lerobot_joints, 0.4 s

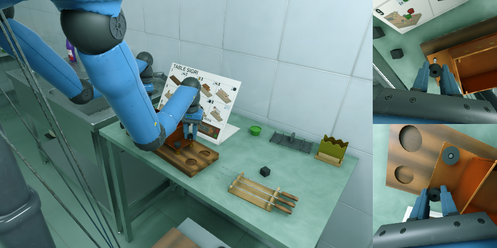R joints -11 18 84 0 -102 -9, 535 -126 86, 0 0 -100, -34 94 0, 26. L joints -7 26 79 0 -104 146, 587 155 126, 1 0 -100, -65 -76 -1, 26. Torso joints 830. Base. Camera -246 -651 704, 70 49 -51, 57 -82 0
{"right_j1.pos": -11.3, "right_j2.pos": 17.7, "right_j3.pos": 84.2, "right_j4.pos": -0.2, "right_j5.pos": -101.9, "right_j6.pos": -8.5, "right_grip.pos": 28, "left_j1.pos": -6.9, "left_j2.pos": 26.0, "left_j3.pos": 78.6, "left_j4.pos": -0.2, "left_j5.pos": -104.3, "left_j6.pos": 146.3, "left_grip.pos": 28, "t1.pos": 830.4, "forward.pos": 0.0, "left.pos": 0.0, "turn_left.pos": 0.0}

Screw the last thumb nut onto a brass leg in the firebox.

{"right_j1.pos": -11.2, "right_j2.pos": 17.7, "right_j3.pos": 84.0, "right_j4.pos": -0.2, "right_j5.pos": -101.7, "right_j6.pos": -8.6, "right_grip.pos": 16, "left_j1.pos": -6.8, "left_j2.pos": 26.2, "left_j3.pos": 74.9, "left_j4.pos": -0.1, "left_j5.pos": -101.4, "left_j6.pos": 146.3, "left_grip.pos": 16, "t1.pos": 830.3, "forward.pos": -0.1, "left.pos": 0.0, "turn_left.pos": 0.0}
